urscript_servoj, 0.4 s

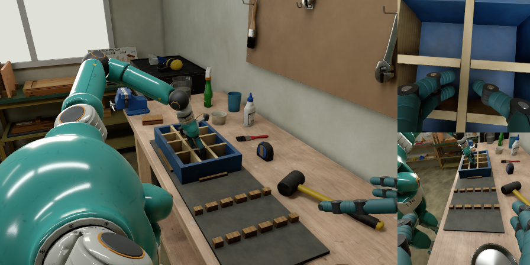R joints 63 60 -8 76 129 -106 41, 461 -241 306, -17 87 -46, 99 13 -11, 126, tips 0 -75 146, 12 74 147, -12 74 147. L joints 116 101 -121 119 -100 52 -46, 436 419 76, 34 6 -94, 2 -100 -6, 23, tips 0 21 145, 12 -19 146, -12 -19 146. Torso joints 478. Base. Camera 45 -535 637, 34 84 -43, 92 -38 -1
servoj([1.1014, 1.0394, -0.1435, 1.3267, 2.2452, -1.8423, 0.7072]) # right
rq_move(0) # right
set_thumb([0.000, -0.075, 0.146]) # right
set_index([0.012, 0.074, 0.147]) # right
set_middle([-0.012, 0.074, 0.147]) # right
servoj([2.0159, 1.7560, -2.1151, 2.0845, -1.7375, 0.9163, -0.7996]) # left
rq_move(208) # left
set_thumb([0.000, 0.021, 0.145]) # left
set_index([0.012, -0.019, 0.146]) # left
set_middle([-0.012, -0.019, 0.146]) # left
set_torso([0.478])
set_base([0.000, 0.000, 0.0000])

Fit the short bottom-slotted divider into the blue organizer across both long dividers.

servoj([1.1005, 1.0384, -0.1443, 1.3255, 2.2445, -1.8425, 0.7063]) # right
servoj([2.1354, 1.8555, -1.9815, 2.1017, -1.5866, 1.1477, -0.9118]) # left
rq_move(165) # left
set_thumb([0.000, 0.032, 0.145]) # left
set_index([0.012, -0.030, 0.146]) # left
set_middle([-0.012, -0.030, 0.146]) # left
